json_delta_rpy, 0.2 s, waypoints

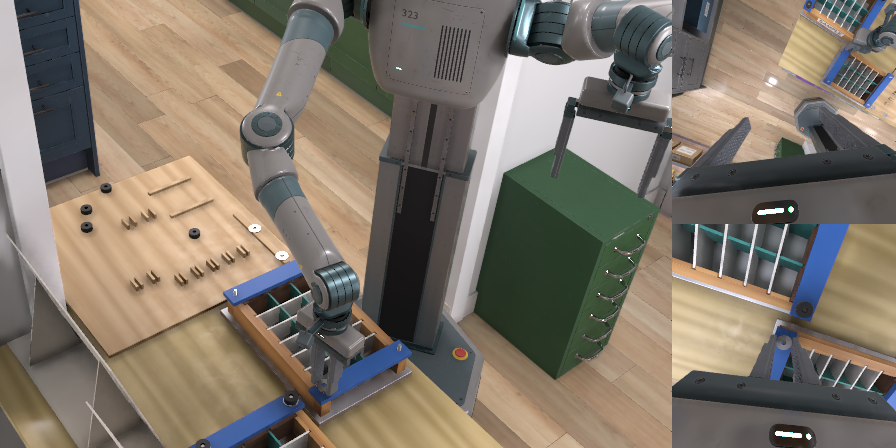R 730 -26 960, -1 -1 -100, -44 -90 1, 28. L 576 360 1453, 0 0 -100, 0 -100 0, 128. Base. Camera 1837 224 2320, -74 -17 -65, -28 96 7

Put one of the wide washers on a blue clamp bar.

{"right": {"position": {"x": 0.2, "y": -0.3, "z": -4.3}, "rotation": {"roll": 0.2, "pitch": -0.1, "yaw": 0.0}, "grip": 0.00}, "left": {"rotation": {"roll": 0.0, "pitch": 0.1, "yaw": 0.0}}, "base": {"forward": 0.0, "left": -0.1, "turn_left": 0.0}}
